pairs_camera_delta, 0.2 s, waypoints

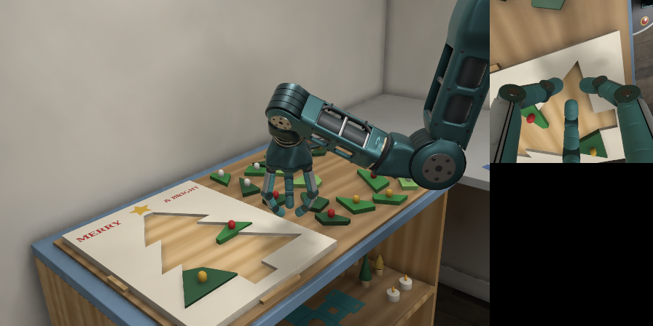R 91 89 1006, 6 92 38, -6 38 -92, 24, tips 0 -21 153, 18 10 153, -18 10 152. Base. Camera 566, -6 -92 -39

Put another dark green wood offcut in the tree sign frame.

position x=+50 y=-13 z=+37 rotation rx=+1.0 ry=+10.5 rz=+4.0 grip=+1 thumb thumb_x=+0 thumb_y=+0 thumb_z=+0 index index_x=+0 index_y=+0 index_z=+0 middle middle_x=-1 middle_y=+1 middle_z=+0 | base forward=+0 left=+0 turn_left=+0.0
